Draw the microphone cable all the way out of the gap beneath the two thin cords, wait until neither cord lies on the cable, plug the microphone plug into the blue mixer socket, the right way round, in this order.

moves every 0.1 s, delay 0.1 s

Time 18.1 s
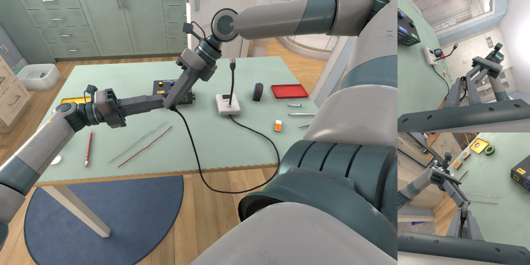C548 R478601363440577478546556569018e600535357 L474599368597496524501402479018e399596267

hold
hold
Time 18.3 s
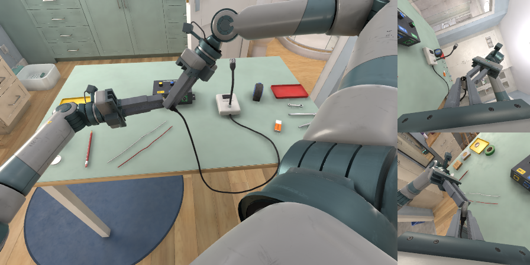C548 R478601363440577478546556569018e600535357 L474599368597496524501402479018e399596267

hold
R501499498500500500516
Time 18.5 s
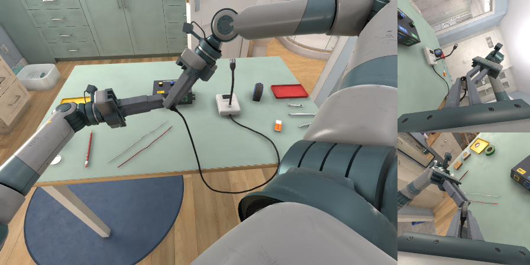C548 R478601363440577478546556569018e600535357 L474599368597497524502402480018e399596267

hold
hold
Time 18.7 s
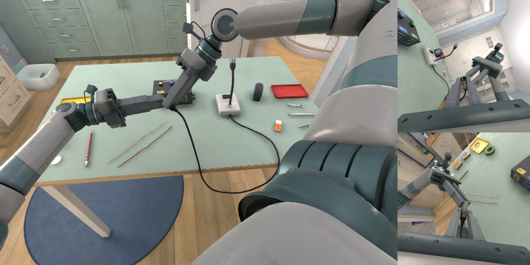C548 R478601363440577478546556569034e600535357 L474599368597497524502402480018e399596267

hold
R500499499501500500500 L500499499499500500500
R500499499506501496500 L500499499494499504500
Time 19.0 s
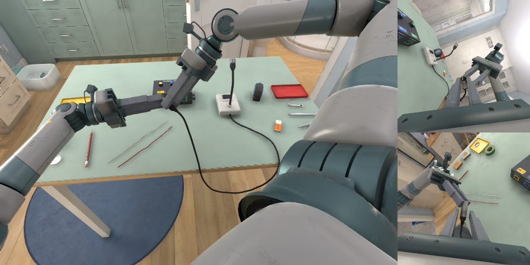C548 R478601363440577478546556569034e600536357 L474599368597497524502402479018e399596267

R500500499511502491500 L500499498489497509500
R500499498516503488500 L500498498485497513500
